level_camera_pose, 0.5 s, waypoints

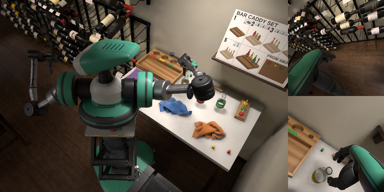R 292 980 1039, 2 100 5, 67 -5 74, 48, tips 15 15 125, 24 78 125, 6 79 125, -10 40 66, -21 39 60. L -648 966 1084, 0 100 0, -3 0 -100, 96, tips 15 12 123, 21 -106 124, 4 -106 125, -13 -107 122, -28 -104 102. Base. Camera 1169, -1 77 64, 100 1 0
R573745510502600505567495574048t500500500i500500500m500500500r500500500l500500500 L338742521500600500497500400096t500500500i500500500m500500500r500500500l500500500 B500500500

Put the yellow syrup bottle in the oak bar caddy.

R573756510502600505567495574048i500501500
